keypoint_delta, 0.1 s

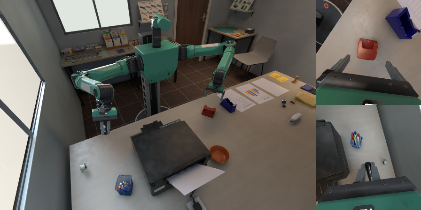R -280 587 460, -9 90 -42, -91 -25 -34, 17. L 439 754 927, 1 100 0, 87 -1 -50, 110. Base. Camera 927, -1 67 75, 100 2 0

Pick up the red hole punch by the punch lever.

R501502496486495492515506509 L500522499 B500500500
